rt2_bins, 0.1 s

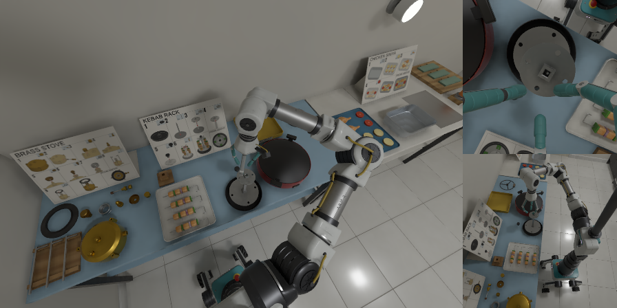R 432 -269 254, 0 3 -100, 20 98 3, 38, tips 0 -25 200, 22 13 200, -22 13 200. Base. Camera 138 -44 931, 46 -27 -85, -50 -86 0

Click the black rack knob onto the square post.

0 142 127 117 127 128 126 197 128 128 128 128 128 128 128 128 128 128 128 128
